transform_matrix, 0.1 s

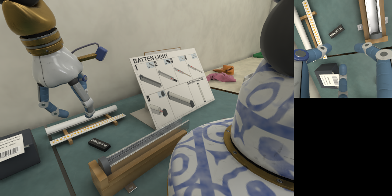R 454 -74 193, 1 -32 -95, -6 95 -32, 52, tips 0 -34 147, 29 17 146, -30 17 146. Base. Camera 218 228 351, 19 -90 -38, -98 -19 -5
matrix: -0.998 -0.064 0.012 0.454 -0.065 0.946 -0.318 -0.074 0.009 -0.318 -0.948 0.193; gripper: 0.052; thumb: 0.000 -0.034 0.147; index: 0.029 0.017 0.146; middle: -0.030 0.017 0.146
base: 0.000 0.000 0.000

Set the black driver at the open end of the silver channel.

matrix: -0.999 -0.033 0.008 0.456 -0.034 0.955 -0.294 -0.079 0.002 -0.294 -0.956 0.184; gripper: 0.059; thumb: 0.000 -0.038 0.147; index: 0.032 0.019 0.146; middle: -0.033 0.019 0.146
base: 0.000 0.000 0.001
